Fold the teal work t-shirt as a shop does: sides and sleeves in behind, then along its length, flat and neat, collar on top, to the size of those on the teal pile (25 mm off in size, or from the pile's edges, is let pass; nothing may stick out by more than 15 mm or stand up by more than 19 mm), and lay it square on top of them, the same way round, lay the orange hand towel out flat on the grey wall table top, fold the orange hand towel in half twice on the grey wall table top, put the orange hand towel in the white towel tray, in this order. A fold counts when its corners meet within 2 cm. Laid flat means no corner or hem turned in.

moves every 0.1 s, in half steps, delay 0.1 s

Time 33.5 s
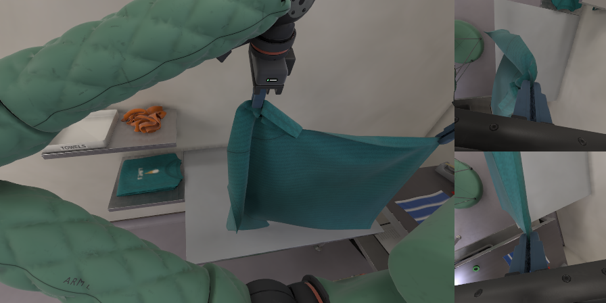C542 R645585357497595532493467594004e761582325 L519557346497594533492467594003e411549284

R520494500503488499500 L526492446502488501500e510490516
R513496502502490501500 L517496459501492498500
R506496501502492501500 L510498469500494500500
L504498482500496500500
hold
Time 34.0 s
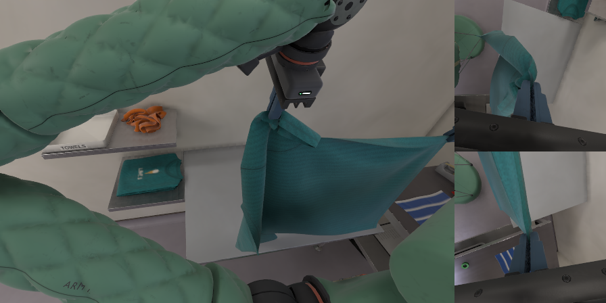C542 R649585357494594533485466593004e763587322 L524556337494594534485466593003e414546285

R498496495
hold
L497498496
hold
R497498496 L495498496
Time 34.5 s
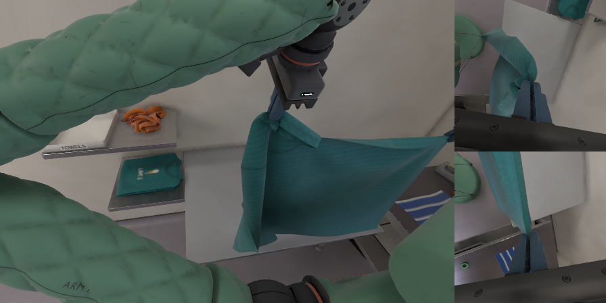C542 R649585357494594534485466593004e763587322 L524556337494594534485466593003e414546285

R495498496 L494498495
hold
R495496496
hold
hold
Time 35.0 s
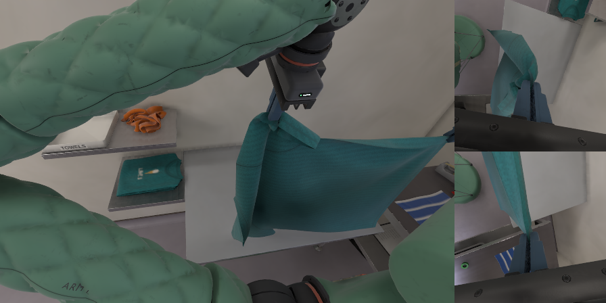C542 R648585357494594534485466593004e763586322 L524556337494594534485466593003e413547285

hold
hold
hold
hold
hold
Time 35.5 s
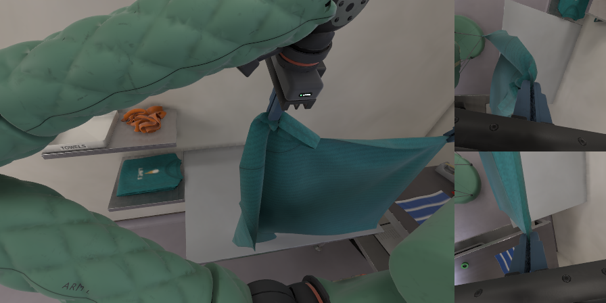C542 R648585357494594533485466593004e763586322 L524556337494594534485466593003e413547285

hold
hold
hold
hold
hold
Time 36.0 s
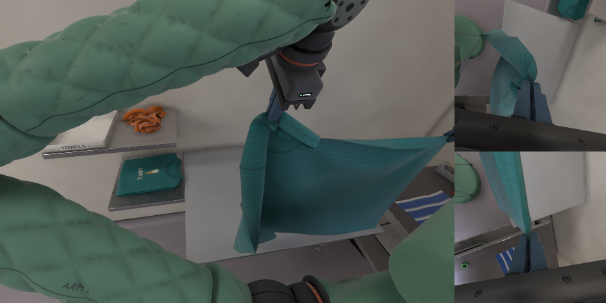C542 R648585357494594533485466593004e763586322 L524556337494594534485466593003e413547285

hold
hold
hold
hold
hold
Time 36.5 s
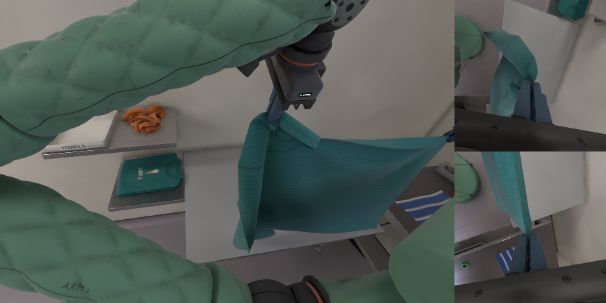C542 R648585357494594534485466593004e763586322 L524556337494594534485466593003e413547285

hold
hold
hold
hold
hold
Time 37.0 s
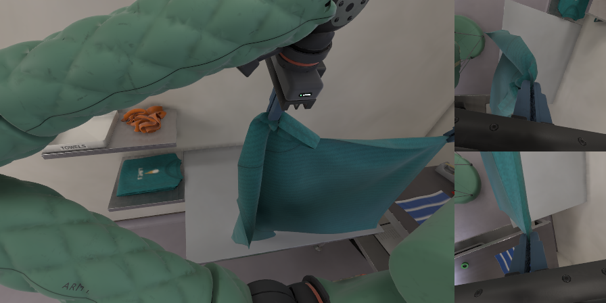C542 R648585357494594534485466593004e763586322 L524556337494594534485466593003e413547285

hold
hold
hold
hold
hold
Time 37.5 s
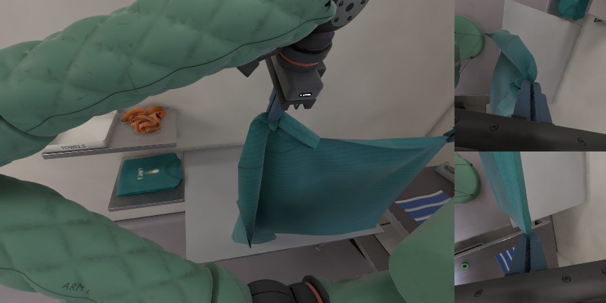C542 R648585357494594534485466593004e763586322 L524556337494594534485466593003e413547285

hold
hold
hold
hold
hold
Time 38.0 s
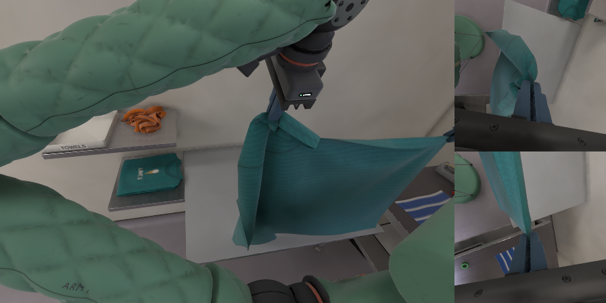C542 R648585357494594534485466593004e763586322 L524556337494594534485466593003e413547285

hold
hold
hold
hold
hold
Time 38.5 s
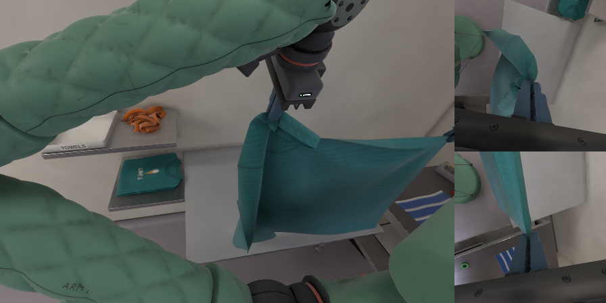C542 R648585357494594534485466593004e763586322 L524556337494594534485466593003e413547285

hold
hold
hold
hold
hold
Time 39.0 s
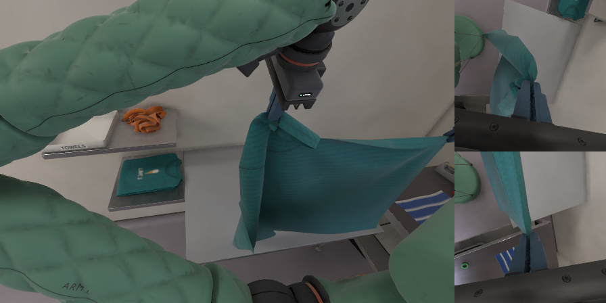C542 R648585357494594534485466593004e763586322 L524556337494594534485466593003e413547285

hold
hold
hold
hold
hold
